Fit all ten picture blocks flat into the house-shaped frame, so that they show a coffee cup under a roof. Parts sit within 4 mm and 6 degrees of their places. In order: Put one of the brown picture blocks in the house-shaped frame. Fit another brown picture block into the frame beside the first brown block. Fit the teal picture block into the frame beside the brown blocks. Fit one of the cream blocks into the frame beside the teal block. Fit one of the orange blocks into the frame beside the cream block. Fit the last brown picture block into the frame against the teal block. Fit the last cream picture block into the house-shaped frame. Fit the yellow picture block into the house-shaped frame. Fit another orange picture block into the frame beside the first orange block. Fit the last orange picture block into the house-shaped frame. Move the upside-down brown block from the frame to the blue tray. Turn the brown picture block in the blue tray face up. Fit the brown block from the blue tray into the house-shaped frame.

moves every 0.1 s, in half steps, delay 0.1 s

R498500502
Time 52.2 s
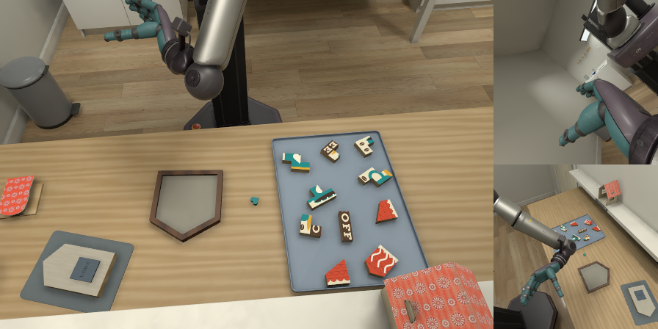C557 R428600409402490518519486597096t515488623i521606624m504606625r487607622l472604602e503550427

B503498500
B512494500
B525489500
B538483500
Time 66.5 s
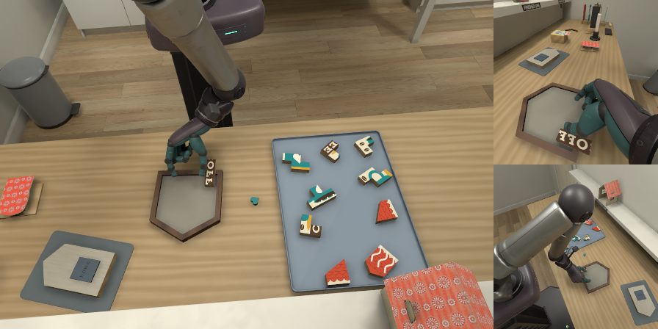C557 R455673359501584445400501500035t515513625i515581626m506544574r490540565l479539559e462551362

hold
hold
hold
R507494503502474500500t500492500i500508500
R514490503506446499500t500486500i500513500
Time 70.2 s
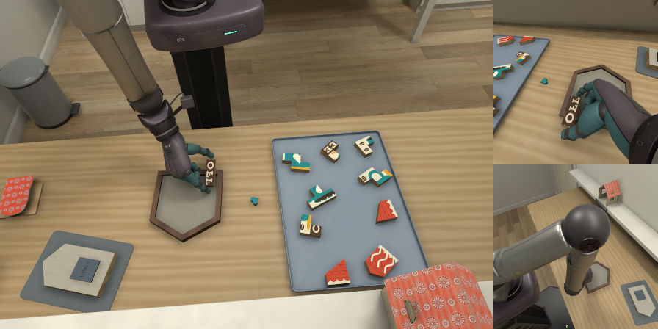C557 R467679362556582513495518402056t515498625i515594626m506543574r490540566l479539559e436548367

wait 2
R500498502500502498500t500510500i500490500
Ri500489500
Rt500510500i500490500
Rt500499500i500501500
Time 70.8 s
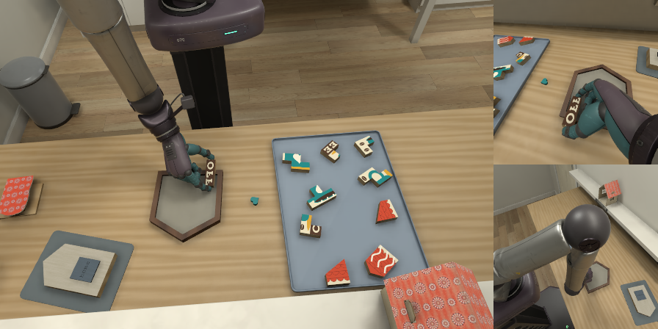C557 R467679362557581512495519402046t515504625i515588626m506543574r490540566l479539559e436548367

Rt501504500i501496500m500500498r500500498l500501499
R500496502t501510500i501490500m500500497r500500497l501500497
R500478502t500512500i501488500m500500497r500500497l501500497
R500458502500504502500t500513500i501487500m500500497r500500497l501501497
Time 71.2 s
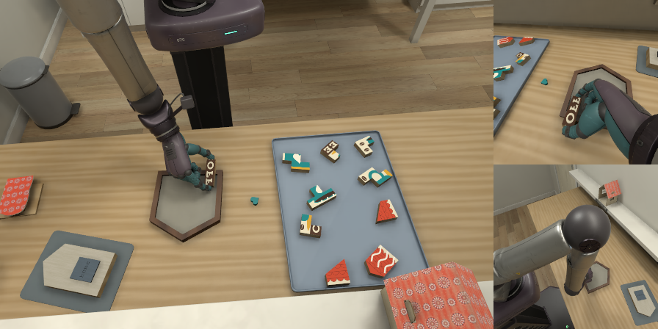C557 R467679362557581512495519402046t515505625i515587626m506544572r490540564l479539558e436548367

R499448504497530506500m500500497r500500497l501500497
R497448506492558511500t501513500m500500497r500500497l500500498
R492456509489584514500m500500497r500500497l500500498e574480496
R484466509489598516500e589498484
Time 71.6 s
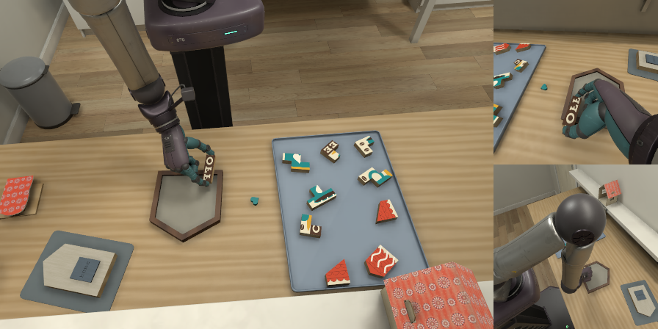C557 R467672362557582505483517403045t515505625i515586626m506544568r490540561l479539554e439541369

R476476510489606516500m500500497r500501497l500501498
R468486510489610516500
R466496510489612514500m500500497
R468504510488612512500
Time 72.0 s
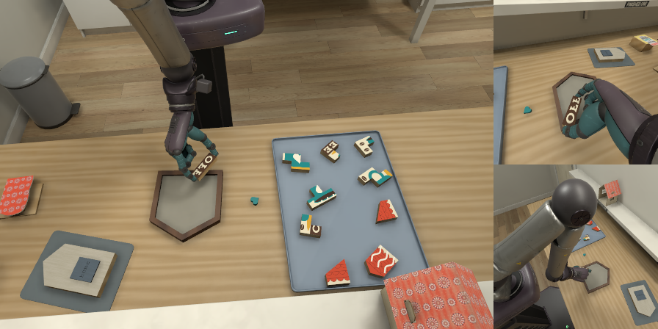C557 R464668361544586473435509424045t515505625i515586626m506544565r490541557l479540552e452542367

R474514507488612508500m500501498r500501499l500501499
R482524507489608506500
R491536506491588502500
R497542506494562501500r499502499l500501500
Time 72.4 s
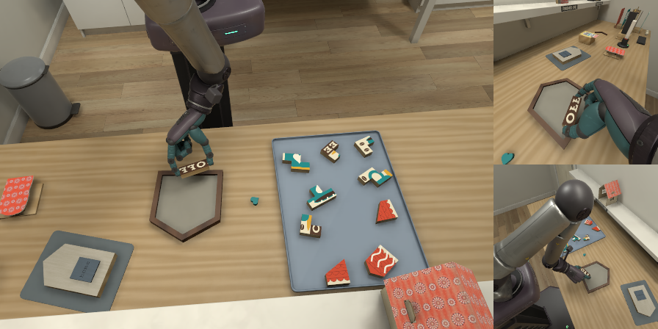C557 R459669361516585449404501472045t515505625i515586626m506545563r490542556l478541551e461548364

R499534506
R499520504498516500500
hold
hold
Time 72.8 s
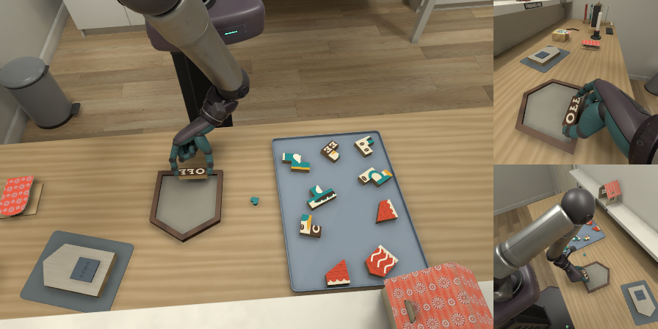C557 R458675361501583445400500499046t515505625i515586626m506545562r490543556l478542551e464555361

hold
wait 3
R496500499
hold
hold
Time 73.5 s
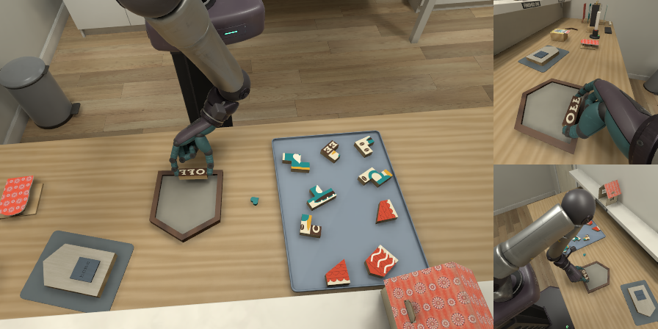C557 R458675361501583445400501500046t515505625i515586626m506545562r490543556l478542551e464555361

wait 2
R498500502500502500500
R498502502
R498506502500504500500
R498510502500502500500
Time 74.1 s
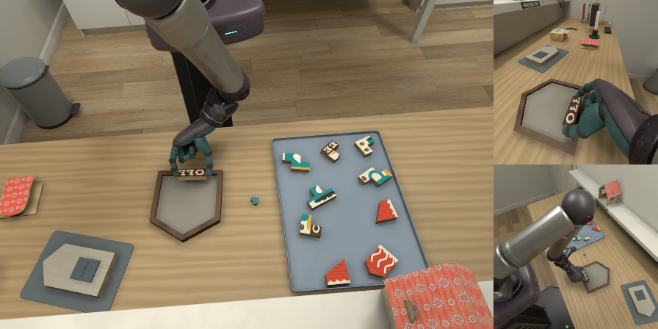C557 R457675361500583445400501500046t515505625i515586626m506545562r490543556l478542551e463556361

R500512502
R500512502
R500512502
R500512502
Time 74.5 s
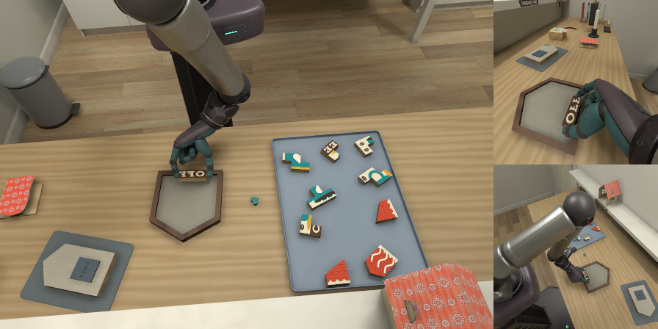C557 R457677361500583445400501501046t515505625i515586626m506545562r490543556l478542551e464557360

R499514504
R499514506
R499512506
R497508504
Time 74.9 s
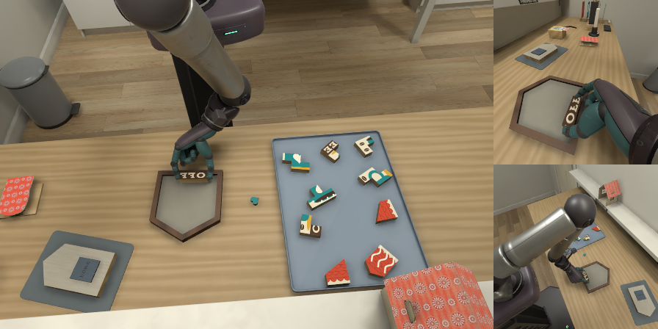C557 R458679361500583445400500501046t515505625i515586626m506545562r490543556l478542551e464560359

hold
hold
Rt502513500
hold
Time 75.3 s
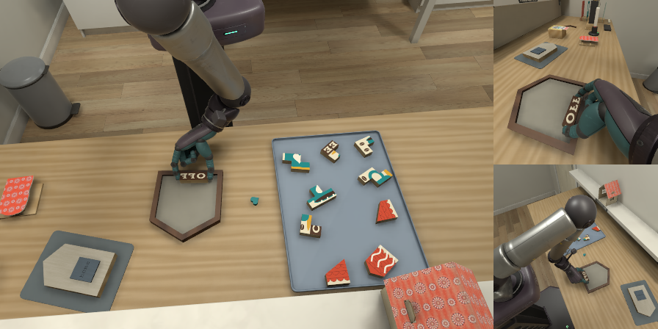C557 R457680361500583445400500501046t515505625i515586626m506545562r490543556l478542551e465561359

hold
R500498502t501507500i500493500
Rt499501500i500499500
R500496502t499498500i500502500
R500492502t499496500i500504500
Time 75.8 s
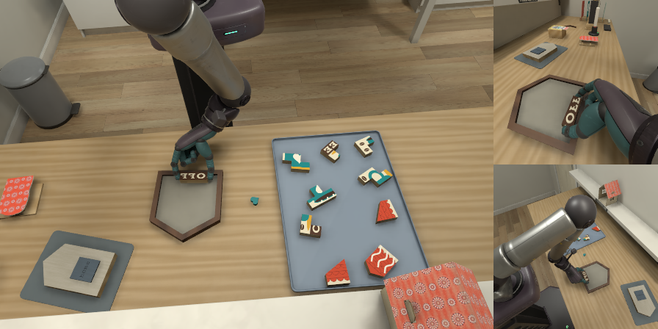C557 R457680361500583445400500501047t516504625i515587626m506545562r490543556l478542551e465561359

R502474500i500504500
R509454498i500504500m500500502r500499501l500499501e489454514
R536442482496502499500m500499506r500499502l500500503
R570440467494504501500t500499500i500502500m500498507r500498506l500499504
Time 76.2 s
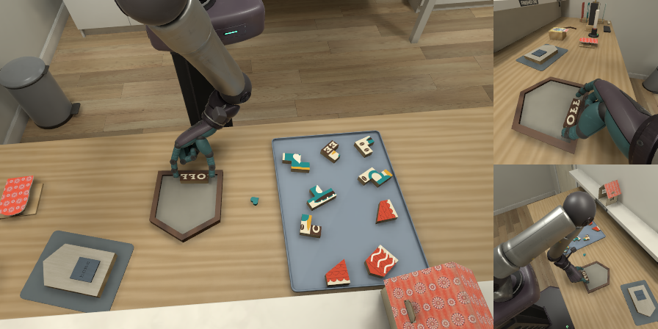C557 R458676361500583445400501501053t515501625i515592626m506544564r490543556l478542552e464558360

R610452448490508500500m500499507r500499504l501498506
R639464435485510501500m500500506r501497504
R657478426488510500500r500498503l501500502
R665488424492512500500r500499503l500500502
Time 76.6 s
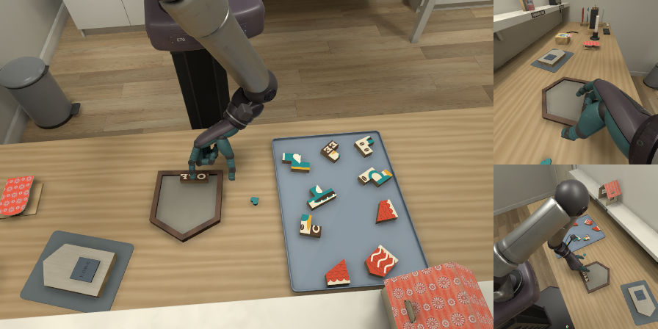C557 R474669353497580440400500505054t515500625i515594626m506543573r490540562l478540558e469551363

R666494422498512500500l500500501e573538504
R666496422500512500500e575548504
R664500421506512499500r500501501l501499501e569556503
R659502423511510498500r500501501
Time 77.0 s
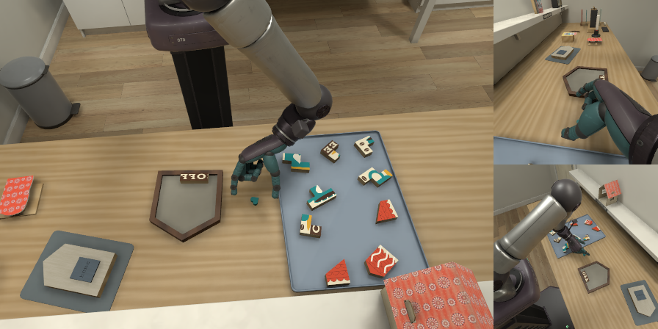C557 R500668340493579439401500512054t515500625i515594626m506543574r490539565l478540559e481556364

R646508428515510497500r500501501
R626514437513508496500
R595524453
R563532467
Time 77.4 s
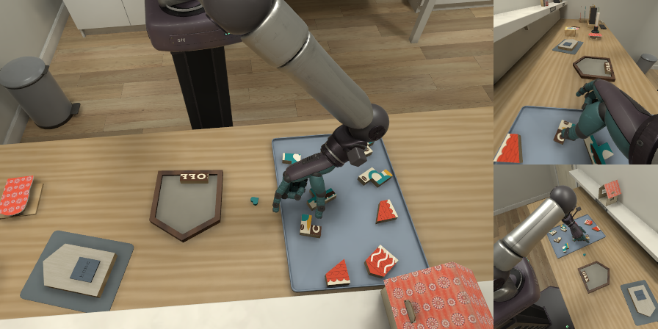C557 R522670330490583445401499517054t515500625i515594626m506543574r490540566l479539560e492566365

R534528482
hold
hold
hold
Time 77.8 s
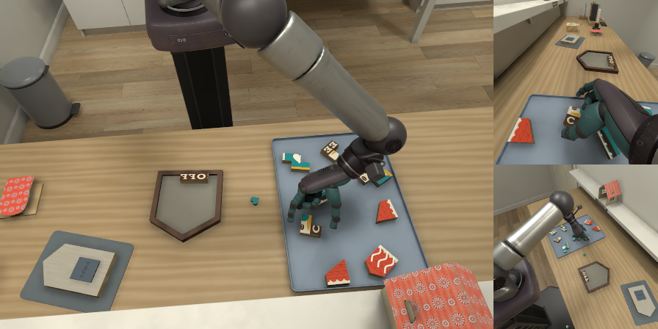C557 R528674326490584446402500518054t515500625i515594626m506543574r490540566l479539560e498573366

hold
R500506502t500505500i500495500
R498516502t500511500i500489500
R498526502t500501500i500499500
R498532502t500506500i500495500m500500499r500500499l500500499
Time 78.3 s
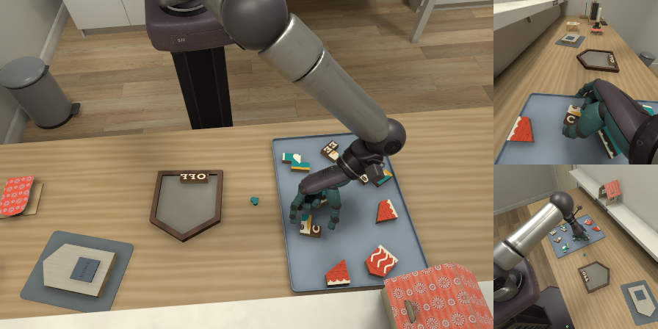C557 R528675326490584446402500517043t515507625i515586626m506543574r490540566l479539560e498574366

R498534502t500503500i500497500m500500501r500500501l500500499
R498530502t500503500i500497500m500500501r500500501l500501500
R498520502t500499500i500501500l500500501
R498510502t500504500i500496500m500500499r500500499l500500499
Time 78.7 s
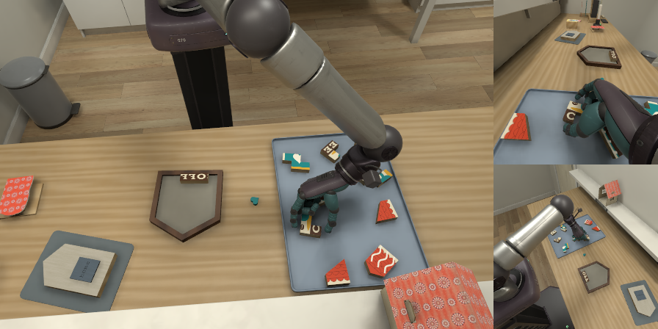C557 R529680326491584446402500517040t515509625i515584626m506543574r490540566l479539559e499578366

Rt500502500i500498500m500501500r500500499l501500500
Rt500503500i500497500
Rt500498500i500501500r500500501l500500501
Rt500499500
Rt500504500i500495500m500499500
Rt500510500i500489500
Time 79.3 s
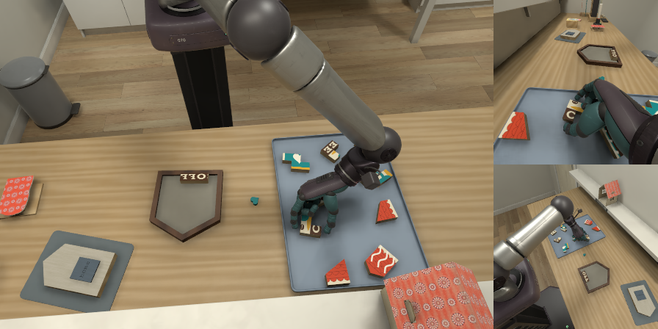C557 R529681326491584446402500517038t515510625i515582626m506544574r490540566l479539560e500579366

Rt500511500i500488500
Rt500509499i500493499
Rt500502499r500500499l500500499
Rt500507499i501490498m500500498r500500497l500500498
R498496502t501512498i502485497m500500497l501500497
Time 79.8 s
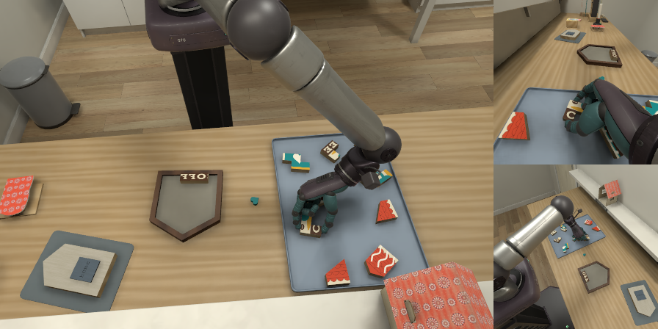C557 R529681326491584446402500517028t515516625i515575626m506543574r490540566l478539559e500579366

R498476502t501513498m500500497r500500497
R493454503500498500500t501515497i501486497m500500497r500500497l501501497
R475438512500486500500m500500497r500500497
R451434523500470500500t501514498m500500497r500500497l500500498
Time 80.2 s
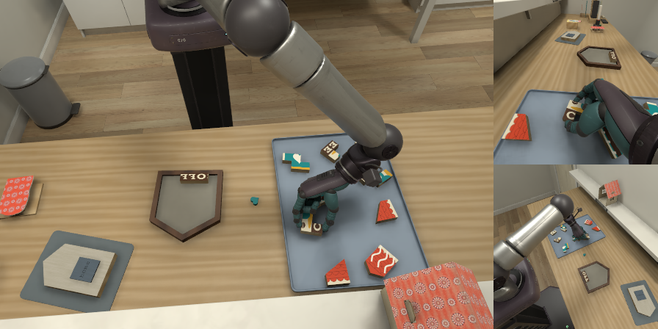C557 R528678326491584446401500517027t515516624i515573625m506543570r490540562l479540556e499577366

R422444536500446500500m500500497r500500497l500500498
R399456548500426500500
R382470555500408500500m500500497r500501497l500501498e404384502
R372480561502398500500e399396507
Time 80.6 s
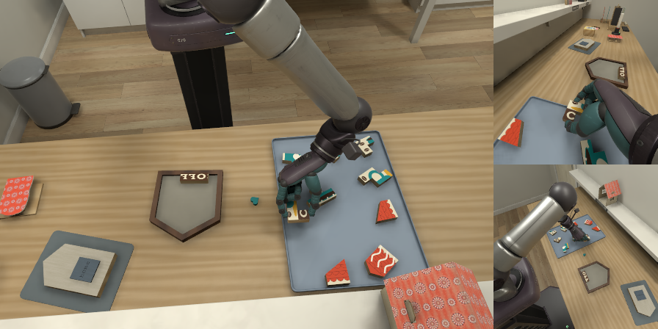C557 R518669331506583445401500489027t515516624i514573625m506543567r490540559l479540553e490562365

R372490563502396500500e397416507
R376496564504398501500m500501498r499501499l500501499e395438506
R384500563502402500500e386458501
R391500560502406500500
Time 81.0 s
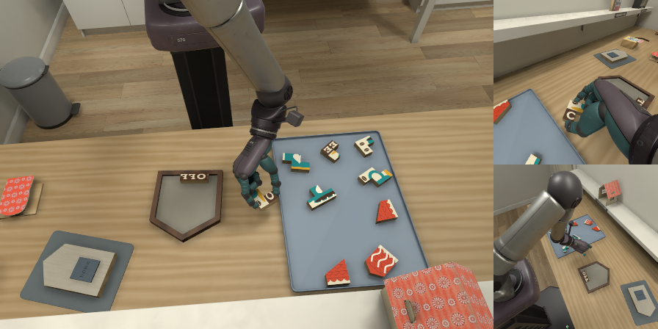C557 R500668339533583456421499439028t515516624i514573625m506544564r490541557l478541552e474547366

R395502557502408498500m500501499r500502499
R402502555502410498500
R404504553502412498500
R405508551500416498500
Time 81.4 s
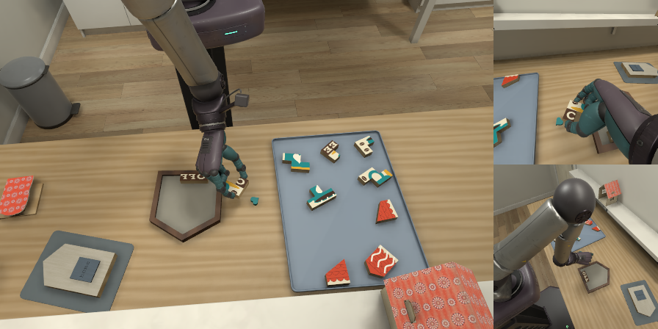C557 R484668347550584477458500409028t515516624i514573625m506545563r490543556l478542551e455543366

R405516549500426500500
R416526543500444500500
R441536533500464500500
R466534520
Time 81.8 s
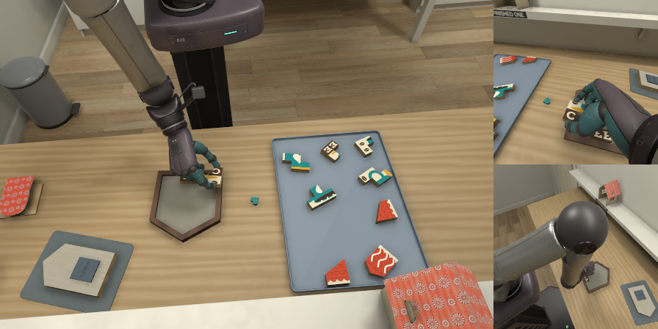C557 R471671355555583497494501400028t515516624i514573625m506545563r490543556l478542551e434543370

R486524511
R495512505500496500500
hold
hold
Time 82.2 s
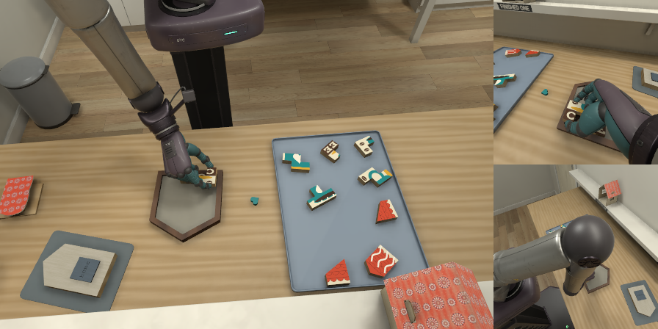C557 R468675357555583500499501400028t515516624i514573625m506545563r490543556l478542551e428548370

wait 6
R502498500
R503500496
R505502493
R503504494
R502506498t500514498
